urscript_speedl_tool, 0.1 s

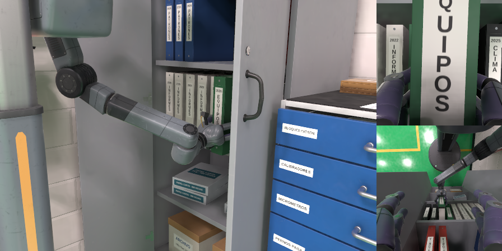R -24 -224 1034, 0 100 0, -68 0 74, 151, tips 22 -87 176, 22 87 176, -22 87 176, -22 -87 176. L 174 272 1246, 69 -25 68, 70 0 -72, 49, tips 21 39 175, 22 -29 176, -22 -29 175, -22 39 175. Camera 1164, 0 23 97, 100 -1 0

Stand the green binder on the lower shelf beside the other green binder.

speedl(in_tool([0.000, 0.000, 0.000, 0.00, 0.00, 0.00]), a=5) # right
rq_move(0) # right
set_thumb([0.000, 0.000, 0.000]) # right
set_index([0.000, 0.000, 0.000]) # right
set_middle([0.000, 0.000, 0.000]) # right
set_ring([0.000, 0.000, 0.000]) # right
speedl(in_tool([-0.048, 0.001, 0.047, 0.09, -0.14, 0.05]), a=5) # left
rq_move(196) # left
set_thumb([0.000, 0.000, 0.000]) # left
set_index([0.000, 0.000, 0.000]) # left
set_middle([0.000, 0.000, 0.000]) # left
set_ring([0.000, 0.000, 0.000]) # left
